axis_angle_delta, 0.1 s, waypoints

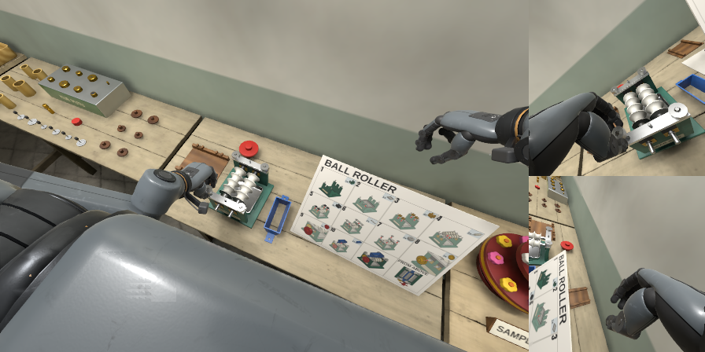R 522 -215 1149, 0 -1 -100, 78 62 0, 21, tips 17 28 123, 25 66 125, 6 65 125, -13 40 67. L 318 288 966, 1 2 -100, -100 -8 -1, 20, tips 18 -29 124, 25 -65 124, 6 -65 125, -13 -42 56. Base. Head 22 60. Camera 112 25 1548, 46 18 -87, 37 -93 0

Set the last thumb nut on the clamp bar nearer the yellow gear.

right position: 0.0 0.0 0.0; rotation: -0.33 0.38 -0.86 0.4; gripper: 2.1; thumb: -0.1 0.0 0.0; index: 0.0 0.0 0.0; middle: 0.0 0.0 0.0; ring: 0.0 0.0 0.0
left position: -0.1 -0.1 -0.2; rotation: 0.95 0.31 -0.04 0.5; gripper: 0.5; thumb: 0.1 -1.3 -0.3; index: 0.0 0.6 -0.2; middle: 0.0 0.6 -0.2; ring: 0.0 0.0 0.1
base: 0.0 0.0 0.0
head: 0.1 -0.4
